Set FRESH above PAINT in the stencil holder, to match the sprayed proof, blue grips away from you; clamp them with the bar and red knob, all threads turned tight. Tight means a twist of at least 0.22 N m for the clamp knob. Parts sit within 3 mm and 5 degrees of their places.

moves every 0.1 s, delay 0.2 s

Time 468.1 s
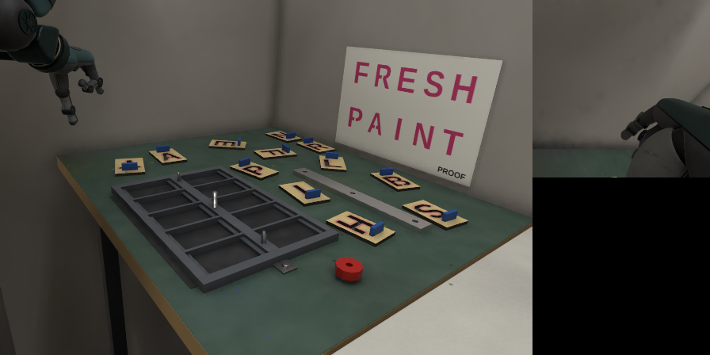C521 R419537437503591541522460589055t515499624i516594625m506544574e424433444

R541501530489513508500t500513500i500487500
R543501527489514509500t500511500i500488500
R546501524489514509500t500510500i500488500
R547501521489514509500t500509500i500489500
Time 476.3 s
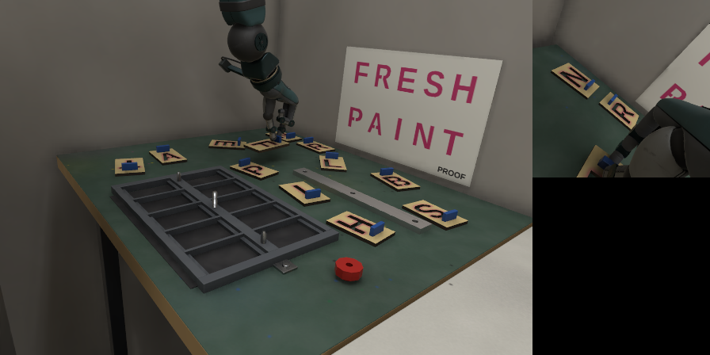C521 R510555464496599510580497560000t514536624i516554625m506545563e471421420

R463502455500501498500
R463503457501501498500
R465503460501501498500
R469503466500501498500
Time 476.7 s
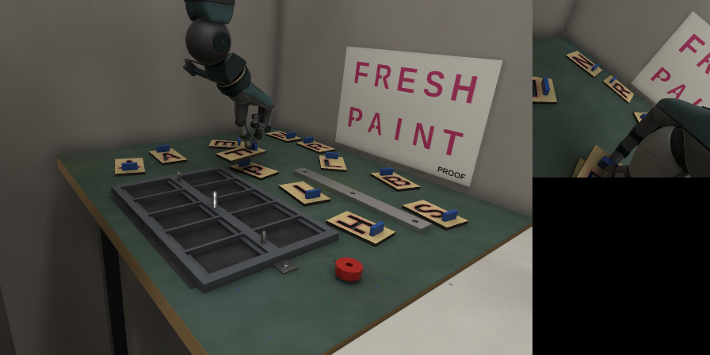C521 R496555445500599511581494558000t514536624i516554625m506545563e472417417

R477503475t503509497i501492497
R485502484500500499500
R493501493
hold
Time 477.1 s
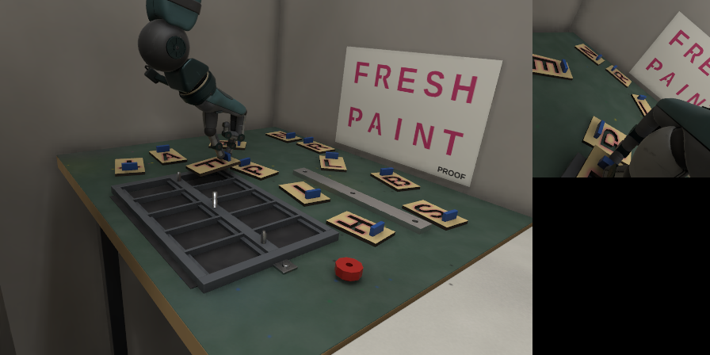C521 R484556431502599512581491557000t515536624i516554625m506545563e474420416

hold
R500500500
hold
R500503499499500501500
R499506499
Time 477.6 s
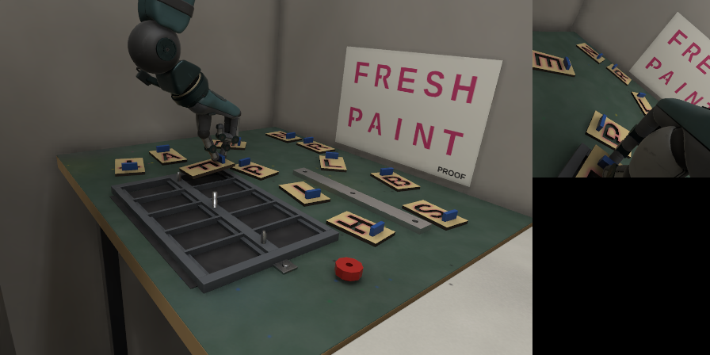C521 R482556429503599512581490557000t515537624i516554625m506545563e474421416

R499506499499499501500
R500505500
R500505500500500500500
R500506499
